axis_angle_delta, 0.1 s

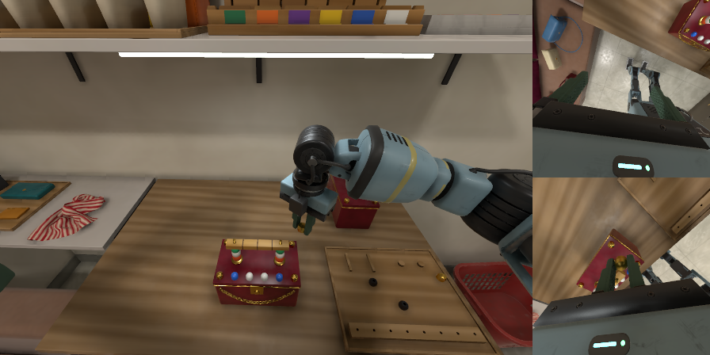R 472 -136 1011, -1 0 -100, -74 -68 0, 21. L 289 301 1205, 0 0 -100, 0 -100 0, 110. Base. Head -7 37. Camera 153 -11 1408, 79 -10 -60, -12 -99 0

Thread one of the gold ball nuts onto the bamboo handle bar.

right position: -0.1 3.4 1.0; rotation: 0.00 0.00 1.00 9.0; gripper: 0.0
left position: 0.0 0.0 0.0
head: -0.1 0.0
